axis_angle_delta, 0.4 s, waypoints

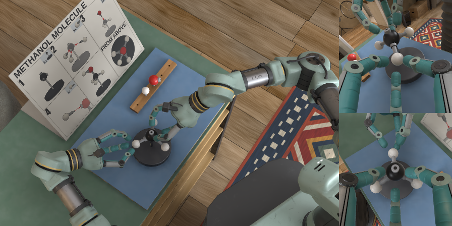R 493 76 137, 19 68 -71, 74 -57 -35, 40, tips 0 -28 147, 23 14 146, -25 14 146. L 515 171 104, -17 -94 -28, -98 15 11, 27, tips 0 23 145, 17 -11 145, -19 -10 146. Base. Camera 35 392 1444, 34 -26 -91, -56 -83 3

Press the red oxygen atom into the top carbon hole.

right position: -0.7 -2.6 1.8; rotation: -0.40 0.73 0.56 0.2; gripper: 6.5; thumb: 0.0 -1.3 0.0; index: 1.2 0.7 0.1; middle: -1.0 0.6 0.0
left position: 4.9 -1.2 1.9; rotation: 0.15 -0.85 -0.51 36.6; gripper: 6.0; thumb: 0.0 1.5 0.1; index: 1.6 -0.8 0.2; middle: -1.4 -0.9 0.0
base: 0.0 0.0 0.0
